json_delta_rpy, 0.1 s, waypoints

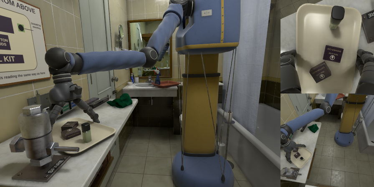R 873 -707 14, 10 15 -98, 88 -48 2, 152, tips 0 -102 170, 15 100 171, -15 101 171. Base. Camera 1367 -398 254, -97 -12 -21, -11 99 -4

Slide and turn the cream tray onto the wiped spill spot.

{"arm": {"position": {"x": -29.2, "y": 11.7, "z": -2.0}, "rotation": {"roll": -0.1, "pitch": 0.3, "yaw": -16.6}, "thumb": {"thumb_x": 0.0, "thumb_y": 10.1, "thumb_z": 4.9}, "index": {"index_x": 0.0, "index_y": -6.4, "index_z": 2.8}, "middle": {"middle_x": 0.0, "middle_y": -7.6, "middle_z": 3.7}}}
